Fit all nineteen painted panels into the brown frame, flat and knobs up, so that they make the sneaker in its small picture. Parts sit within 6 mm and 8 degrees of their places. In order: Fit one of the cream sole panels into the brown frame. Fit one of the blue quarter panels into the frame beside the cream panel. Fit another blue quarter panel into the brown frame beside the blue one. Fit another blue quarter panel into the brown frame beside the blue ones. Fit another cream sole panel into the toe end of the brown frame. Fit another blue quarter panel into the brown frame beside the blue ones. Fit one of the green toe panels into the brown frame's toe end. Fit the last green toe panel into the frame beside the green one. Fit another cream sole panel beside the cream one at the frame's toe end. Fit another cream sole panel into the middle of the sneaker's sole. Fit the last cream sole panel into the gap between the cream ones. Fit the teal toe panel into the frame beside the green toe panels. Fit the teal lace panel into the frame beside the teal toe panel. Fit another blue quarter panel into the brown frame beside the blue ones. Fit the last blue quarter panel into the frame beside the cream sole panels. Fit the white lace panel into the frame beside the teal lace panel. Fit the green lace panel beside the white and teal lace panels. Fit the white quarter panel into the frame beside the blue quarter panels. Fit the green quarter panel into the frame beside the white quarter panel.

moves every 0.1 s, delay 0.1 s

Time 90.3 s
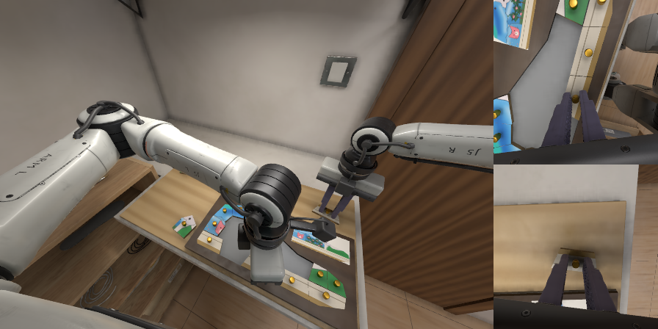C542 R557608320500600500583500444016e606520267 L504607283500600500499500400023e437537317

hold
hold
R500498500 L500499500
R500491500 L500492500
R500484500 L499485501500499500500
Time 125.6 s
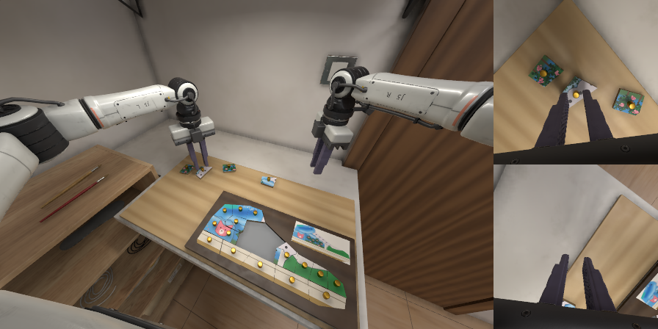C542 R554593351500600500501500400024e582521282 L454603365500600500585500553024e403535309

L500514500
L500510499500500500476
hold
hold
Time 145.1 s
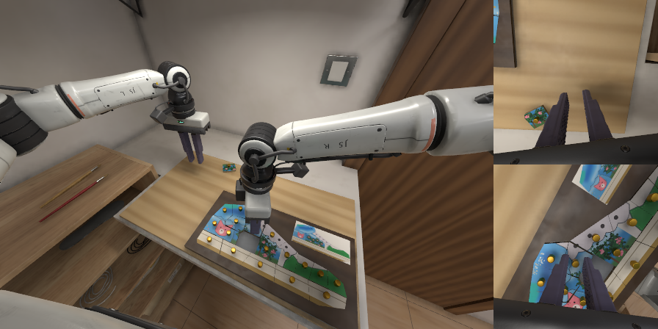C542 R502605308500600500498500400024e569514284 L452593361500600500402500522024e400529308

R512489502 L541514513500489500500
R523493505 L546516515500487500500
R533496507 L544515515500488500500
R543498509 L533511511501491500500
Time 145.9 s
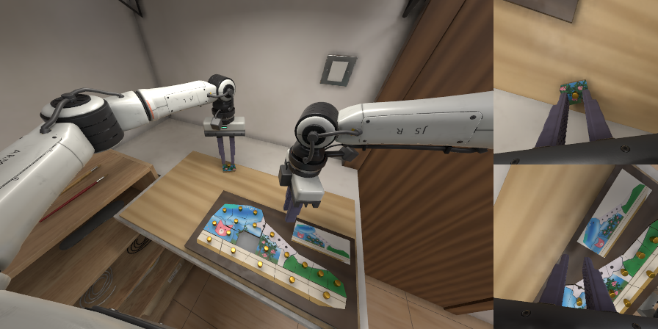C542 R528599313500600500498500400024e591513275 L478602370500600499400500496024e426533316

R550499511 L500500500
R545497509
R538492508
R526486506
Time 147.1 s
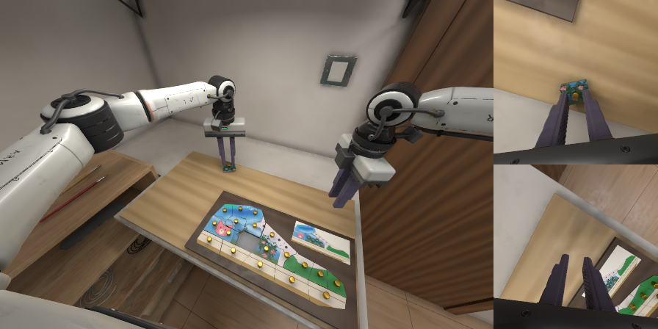C542 R558593320500600500498500400024e606513264 L478603370500600500400500497024e426534316

L500509500500500500476
hold
hold
hold
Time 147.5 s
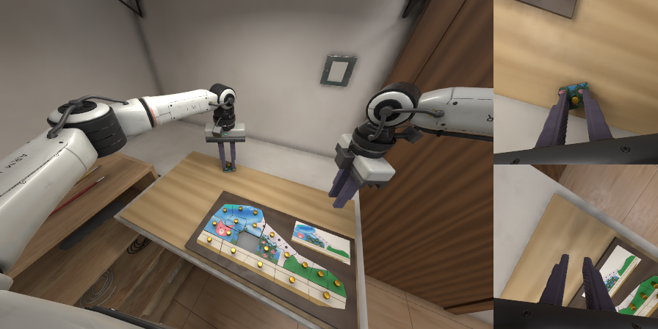C542 R557593319500600500498500400024e606513264 L478608370500600500400500497024e427536317

L500500500
hold
L500499500
L500492500
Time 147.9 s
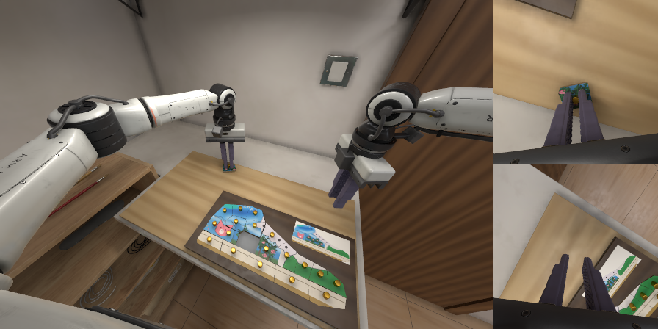C542 R557593319500600500498500400024e606513264 L478608370500600500400500497011e426536317

L500484500
L501478497500504500500
L502477493500510500500
L503484487500520500500
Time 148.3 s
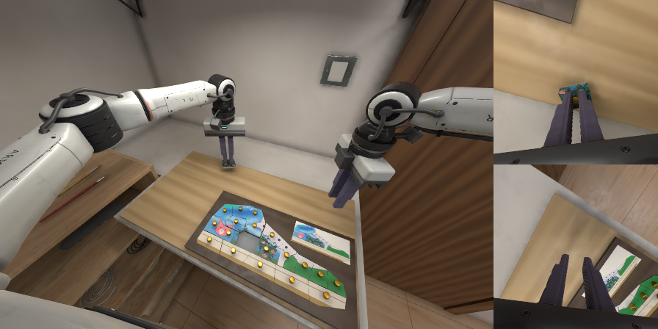C542 R557593319500600500498500400024e606513264 L479601369500600500400500501011e426533316

L505493480500528500500e488493497
L506498475500536500500
L507499471499541500500
L508500470499543500500
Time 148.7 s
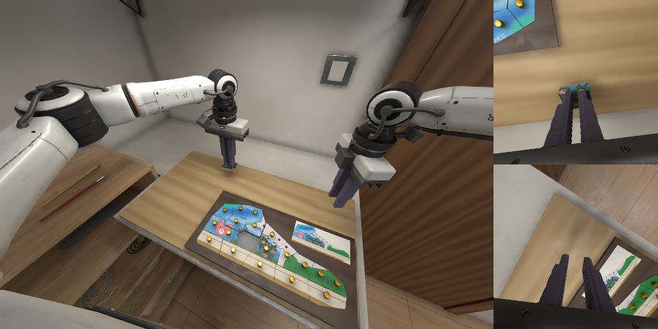C542 R557593319500600500498500400024e606513264 L481597360500600501412499547011e421530315

L508501470499544500500
L508500470499544500500
L507500470499544501500
L507500469499544501500
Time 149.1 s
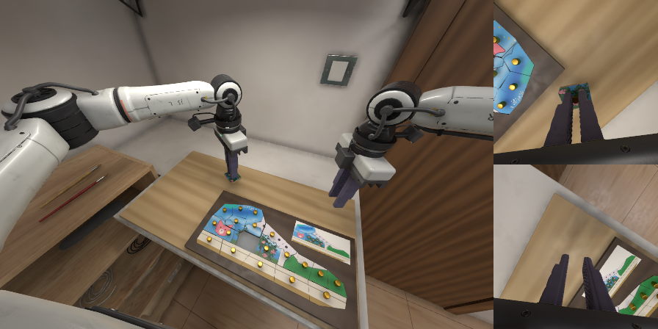C542 R557593320500600500498500400024e606513264 L485597347500600501460499592011e417530314

L508500469499544500500
L508500470499543500500e497497499
L508500470499543500500
L508500470499544500500
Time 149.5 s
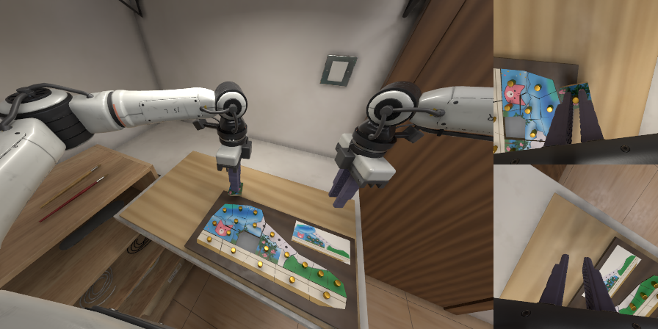C542 R557593319500600500498500400024e606513264 L488597335500600500518500598011e416530314

L507500470500544500500
L507500470500544500500
L508500470499544500500
L508500470499544501500
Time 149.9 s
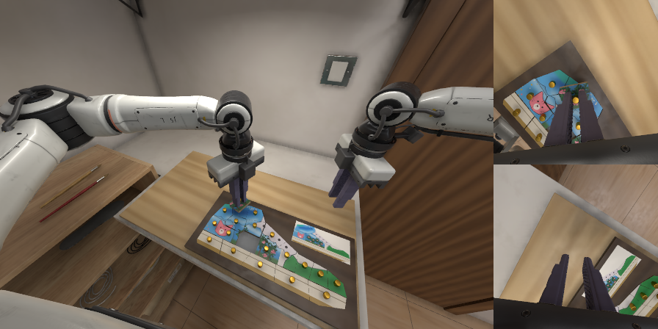C542 R557593319500600500498500400024e606513264 L491597320500600501581499559011e416531314

L508500470499544501500
L508500470499543500500e509498502
L508500470499542500500
L507500474500539500500
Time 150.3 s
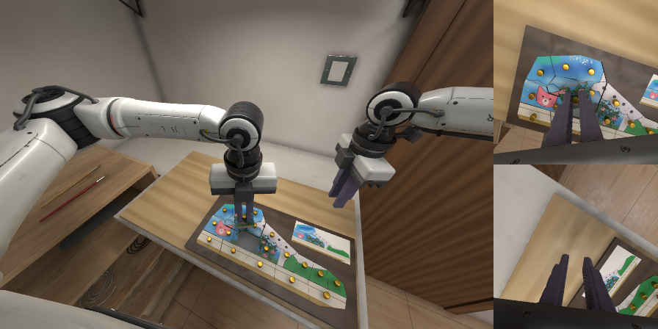C542 R557593319500600500498500400024e606513264 L495597307500600500600500496011e420531315

L506501478500533500500
L504505485500522500500
L502509491499513500500
L501513495499506500500
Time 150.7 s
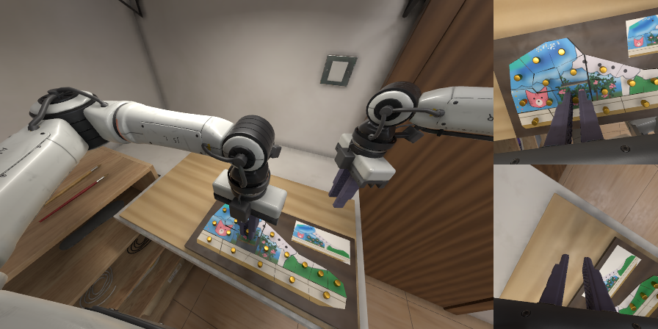C542 R557593320500600500498500400024e606513264 L497599298500600500589500455011e424531316

L500514499
L500509500
hold
hold
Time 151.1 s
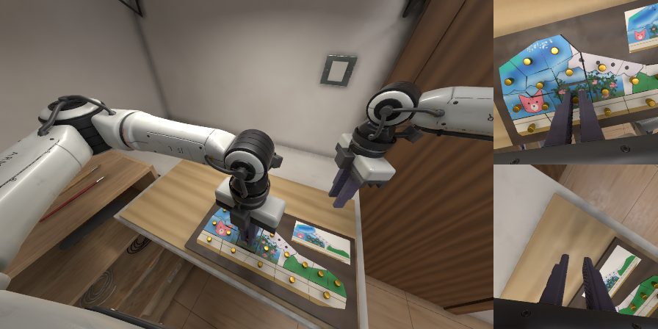C542 R557593319500600500498500400024e606513264 L497603298500600500588500452011e425534316

L500503500
L500507501501501499500
L499507501
L499505500500500500513
L500503500
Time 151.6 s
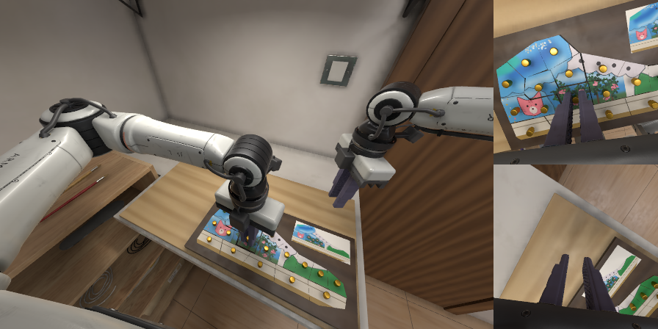C542 R557593319500600500498500400024e606513264 L497605298501600501587500451011e424536316

hold
hold
hold
hold
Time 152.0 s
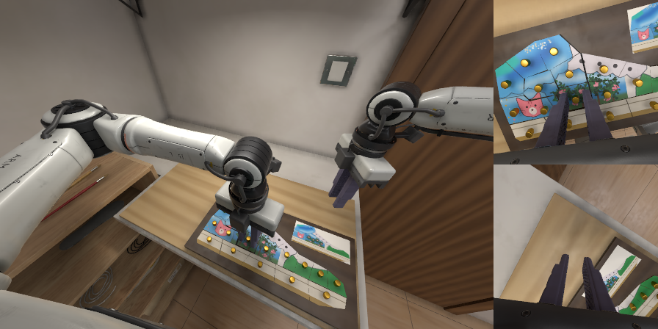C542 R557593319500600500498500400024e606513264 L497606298500600500587500451024e424536316

L500499499
L500492499
L500478500
L500442501
L500413500e502452495
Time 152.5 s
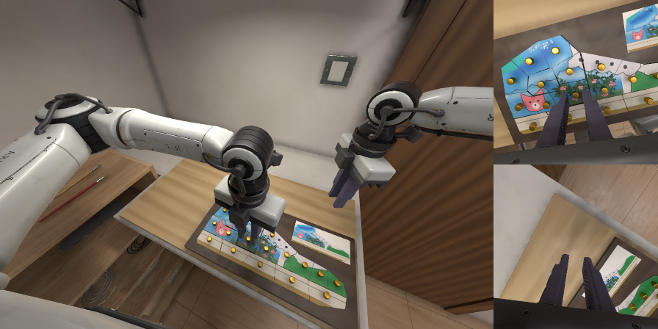C542 R557593319500600500498500400024e606513264 L497598298500600500587500451024e424534316

L500432498
L500467499
L500483501
L500484500
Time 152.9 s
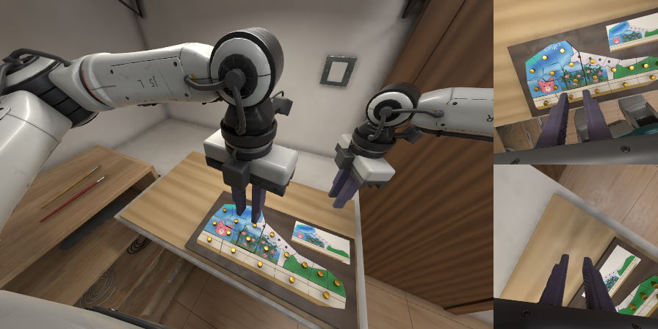C542 R557593319500600500498500400024e606513264 L497574298500600500587500451024e425520314

L500489500
hold
hold
hold
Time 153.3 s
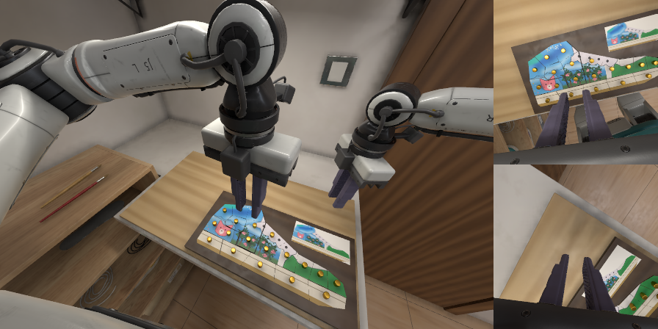C542 R557593319500600500498500400024e606513264 L497570298500600500587500451024e425517314

hold
hold
hold
hold
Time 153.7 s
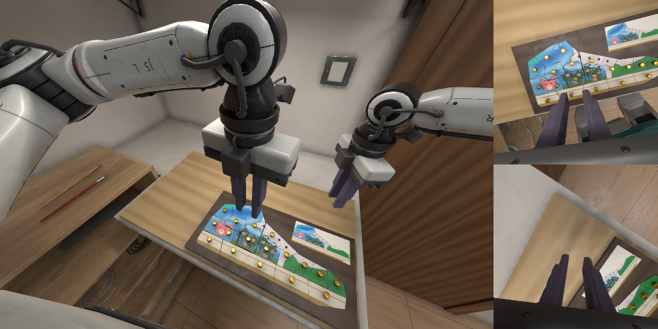C542 R557593319500600500498500400024e606513264 L497571298500600500587500451024e425517314

hold
hold
hold
hold
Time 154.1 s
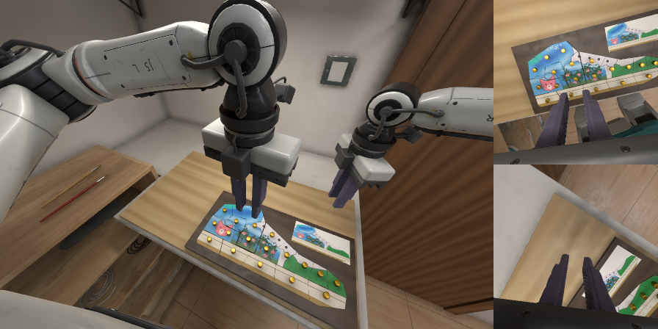C542 R557593319500600500498500400024e606513264 L497571298500600500587500451024e425517314

done
